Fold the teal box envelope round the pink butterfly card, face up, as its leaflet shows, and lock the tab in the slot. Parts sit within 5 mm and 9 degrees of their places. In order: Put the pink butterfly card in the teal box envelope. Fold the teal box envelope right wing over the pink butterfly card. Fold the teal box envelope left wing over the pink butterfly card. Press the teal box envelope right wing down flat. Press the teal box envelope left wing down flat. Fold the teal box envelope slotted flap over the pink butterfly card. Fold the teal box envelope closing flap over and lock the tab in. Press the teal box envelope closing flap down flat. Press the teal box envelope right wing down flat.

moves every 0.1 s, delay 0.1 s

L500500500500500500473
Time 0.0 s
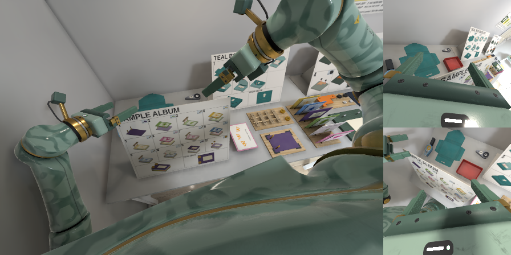C558 R515561327449583522557513582110e607550310 L440586328546534582589473462110e432607223

L506494505502503499500
L516484513504508497460
L524477518505512496472
L525475520506513496463
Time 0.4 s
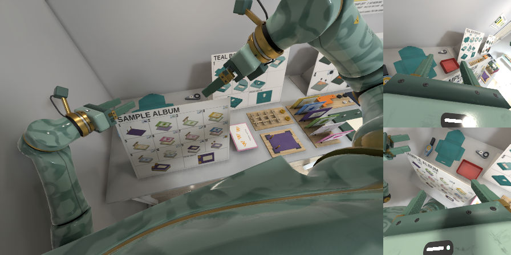C558 R515561327449583523557513582110e607550310 L446581332554529579583472452055e431606230

L525476519506513496500e501490531
R500499499 L524476518506512496472
L525475519506512496500
L524476519506512496500
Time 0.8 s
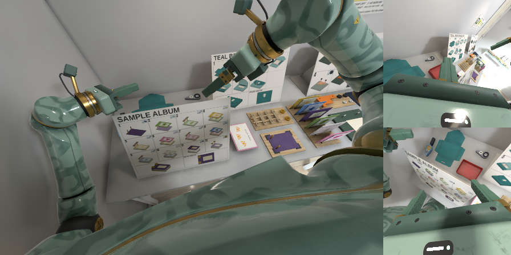C558 R515561327449583523557513581110e607550310 L455572340568520571573473438000e431602240

L518481514505509497500
hold
hold
L500500499500500500500
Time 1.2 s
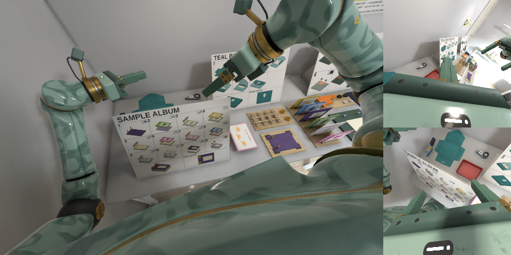C558 R515561327449583522557513582110e607550310 L461566344575514564565474429000e431598248

hold
L500500500
hold
R501501500500500499500
R502503501499501498500e502495500
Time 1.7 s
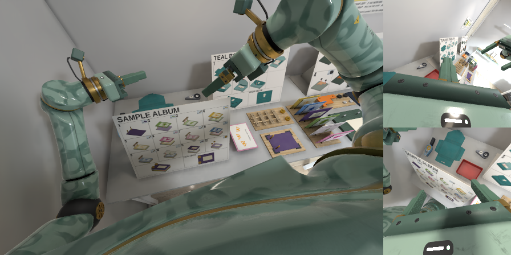C558 R515561327449583522557513582110e607550310 L461566344575514564565474429000e431598249

R503506503498502496500e501491502
R505509504496503494500e501488503
R508511505496504493500e502485502
R512513506495505492500e504483500
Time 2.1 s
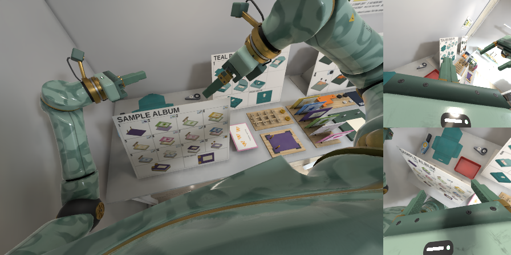C558 R517564329456587521560512579110e607545311 L461566344575514564565474429000e431598248

R516515508495507491500e505481499
R520516510494509490500e506480498
R524516511494511489500e505480498
R528517512493513489500e506480496
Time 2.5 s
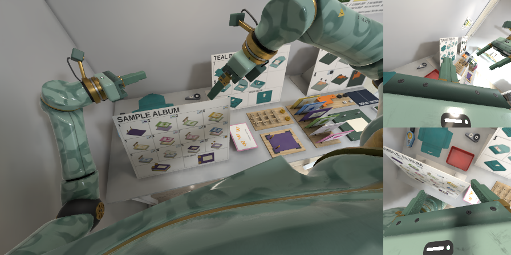C558 R523569332467593518568510573110e609539311 L461566344575514564565474429000e431598248

R532517512493514490500e508482493
R535516511494515491500e510483490
R536516509494515492500e509486490
R536515507494515492500e511488489
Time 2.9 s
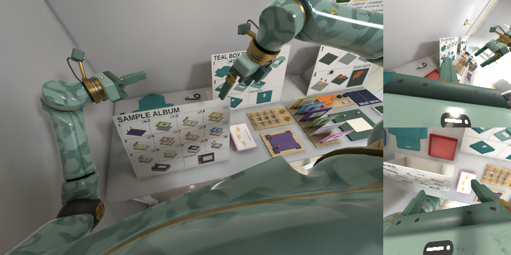C558 R537578338486598513584505554110e614530306 L461566344575514564565474429000e431598248

R535515505494515493500e509492490
R533513504494515494500e509493490
R530512502494514496500e508495490 Le501499499
R525511500495512497500e507497492
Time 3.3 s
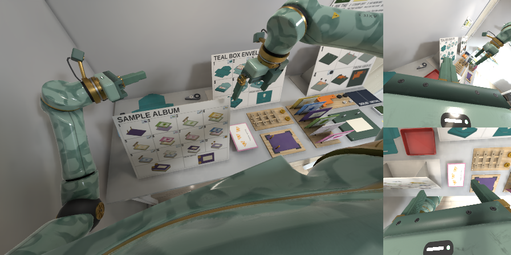C558 R550583340495600507593502537110e617528303 L461566344575514564565474429000e431598248

R520509499496509497500e505498493 Le500501500
R515507499497507498500e504499495
R510504499498505498500e503500496
R506502499e502500499
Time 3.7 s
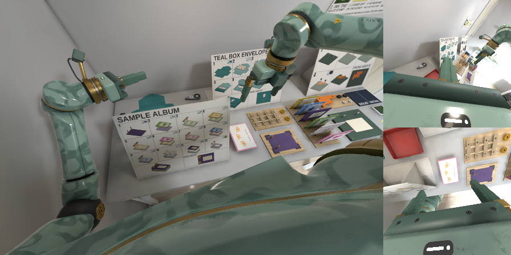C558 R559588340499600500598501522110e619527299 L461567344575514564565474429000e431598248

Re500499499 Le500501500
hold
hold
hold
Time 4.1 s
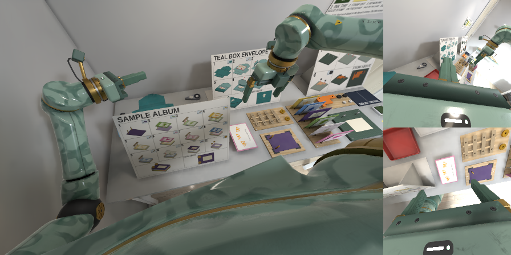C558 R560588340500600500598500521110e619527299 L461567344575514564565474429000e431598248

L500499499
R500503500e500506500 L500498499e502503503
R500506500e501513500 Le501506505
R500510500e501518500 Le498509507
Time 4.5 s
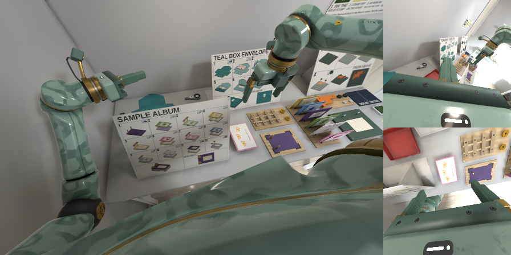C558 R560588340500600500598500521110e619527299 L461565344575514564565474429000e431598249

R500513499e501520500 Le496511508
R500516499e501523500 L500499500e496512509
R500518500e501525501 L500498500e496514511
R499519500e501525501 Le495515512
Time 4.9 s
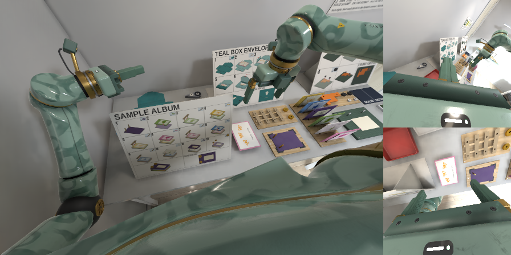C558 R561588339500600500598500521110e620529298 L461559343575514564565474429000e431596250

R499520500e501526501 Le495516513
R500521499e501526501 Le495515514
R500521499e501525500 Le495515513
R500519500e501523500 L500499500e495514513
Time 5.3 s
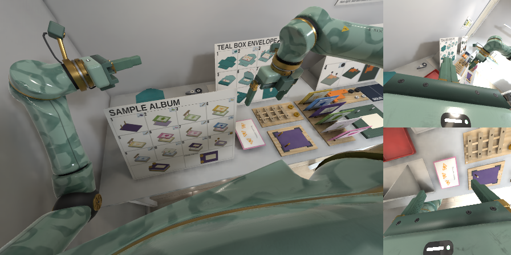C558 R562588336500600500598500521110e622532295 L463549339575514564565474429000e429594254

R500517500e501520500 Le495512512
R500514500e501517500 L500500500e496511510
R500512499e501514500 Le497509508
R500509499e501511500 L500500499
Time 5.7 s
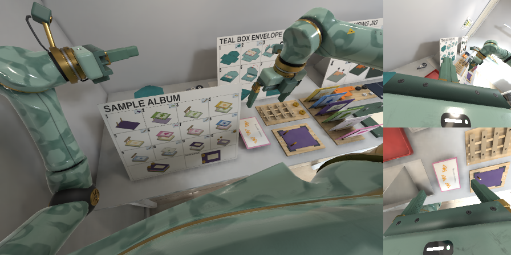C558 R563588334500600500598500521110e623532293 L463543338575514564565474429000e428591255

R500505499e500508499
hold
hold
hold
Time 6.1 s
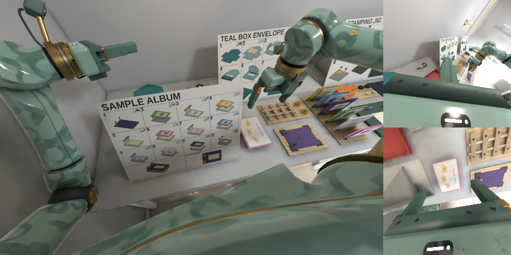C558 R563588333500600500598500521110e623533293 L464541337575514564565474429000e428591257

hold
R500516499
R500532499500501501500
R500540498 L500500500
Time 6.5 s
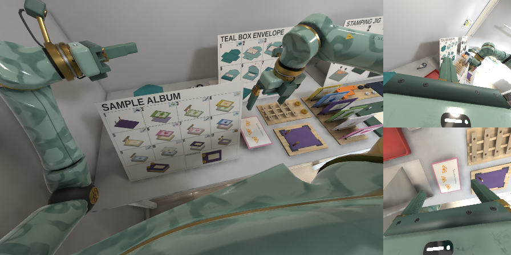C558 R563592333500600500598500521110e623534293 L464541337575514564565474429000e428591257

R500539498
R500540498
R499540499
R499539499
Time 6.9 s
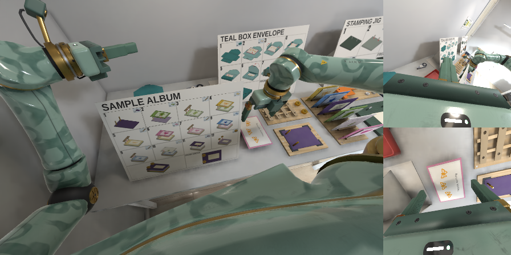C558 R563611332500600499598500520110e622539294 L464541337575514564565474429000e428591257

R500536498
R500523498
hold
R500500500
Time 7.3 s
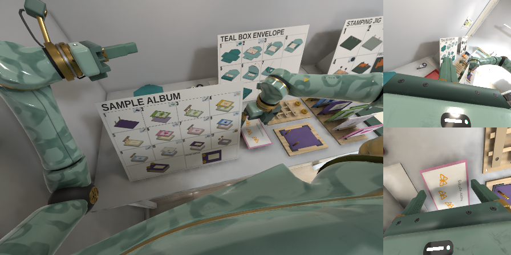C558 R563621332500600500598500520110e620542296 L464541337575514564565474429000e428591257

hold
hold
hold
Re500494502
hold
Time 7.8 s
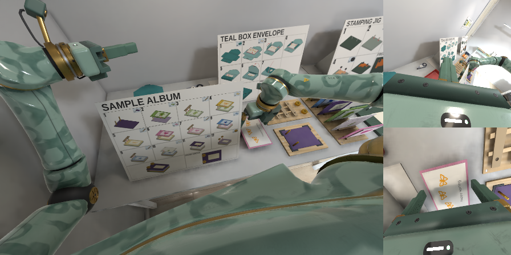C558 R563621332500600500598500520110e620542295 L464541337575514564565474429000e428591257

Re498493504
hold
Re499490504
hold
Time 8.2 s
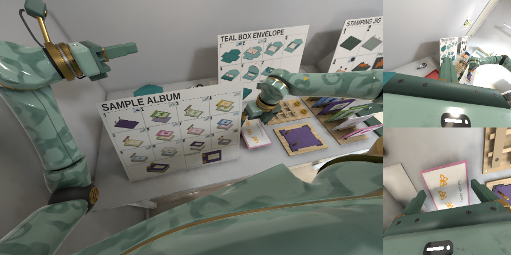C558 R563621332500600500598500520110e620539297 L464541337575514564565474429000e428591257

Re498492504
Re498492504
Re497491505
hold
